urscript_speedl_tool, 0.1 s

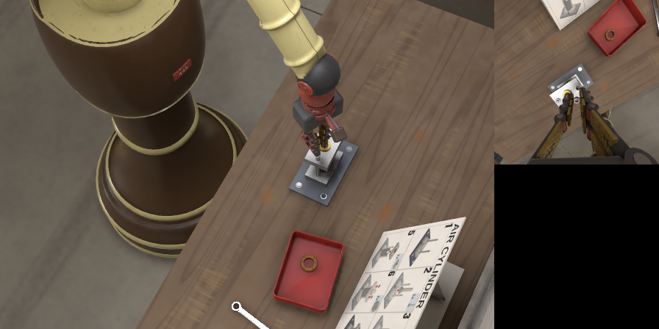R 30 1577 804, 0 100 0, -86 0 -51, 12. Camera 1767, -7 90 43, 100 8 0

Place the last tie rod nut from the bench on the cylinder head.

speedl(in_tool([0.015, 0.008, 0.098, -0.01, -0.02, -0.10]), a=5)
rq_move(237)
